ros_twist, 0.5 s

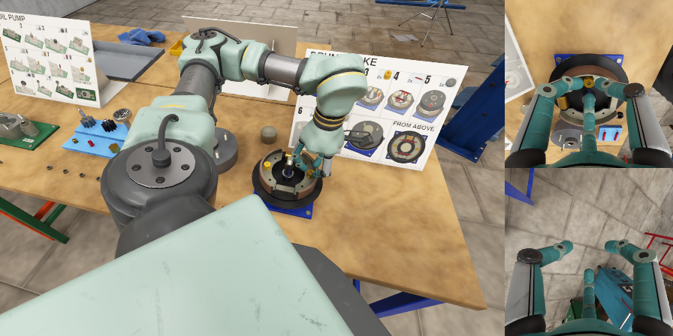R 639 -266 165, 42 -4 -91, 58 -76 30, 56, tips 0 -36 146, 31 18 147, -31 18 147. L 370 306 115, 0 0 -100, -23 -97 0, 21, tips 0 19 146, 16 -9 146, -16 -8 146. Base. Head 61 52. Camera 62 67 567, 30 54 -78, 87 -49 0

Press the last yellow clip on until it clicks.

right_twist: {linear: {x: 0.001, y: 0.000, z: 0.000}, angular: {x: 0.00, y: 0.00, z: 0.00}}
right_gripper: {position: 0.055}
right_thumb: {thumb_x: 0.000, thumb_y: 0.000, thumb_z: 0.000}
right_index: {index_x: 0.000, index_y: 0.000, index_z: 0.000}
right_middle: {middle_x: 0.000, middle_y: 0.000, middle_z: 0.000}
left_twist: {linear: {x: 0.001, y: 0.000, z: 0.000}, angular: {x: 0.00, y: 0.00, z: 0.00}}
left_gripper: {position: 0.014}
left_thumb: {thumb_x: 0.000, thumb_y: -0.010, thumb_z: 0.000}
left_index: {index_x: -0.007, index_y: 0.005, index_z: 0.001}
left_middle: {middle_x: 0.010, middle_y: 0.003, middle_z: -0.001}
cmd_vel: {linear: {x: 0.000, y: 0.000}, angular: {z: 0.000}}
head: {pan: 0.00, tilt: 0.00}
